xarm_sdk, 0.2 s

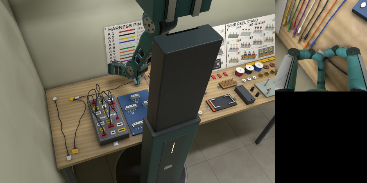R 404 -68 785, 4 -51 -86, -6 86 -51, 8, tips 0 -4 128, 14 8 135, -14 8 136. Base. Camera -630 386 1924, 61 -26 -75, -38 -93 2
arm.set_servo_cartesian([404.1, -67.9, 785.3, -149.4, 0.2, -176.0])
arm.set_gripper_position(46)
arm.move_thumb(0.0, -3.8, 127.5)
arm.move_index(14.3, 8.3, 135.2)
arm.move_middle(-14.4, 8.3, 135.6)
base.move(0.0, 0.0, 0.0)

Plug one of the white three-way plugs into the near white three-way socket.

arm.set_servo_cartesian([404.1, -68.1, 785.6, -149.2, 0.2, -176.1])
arm.set_gripper_position(0)
arm.move_thumb(0.0, -4.3, 128.7)
arm.move_index(-3.6, -1.7, 121.0)
arm.move_middle(3.5, -1.6, 121.3)
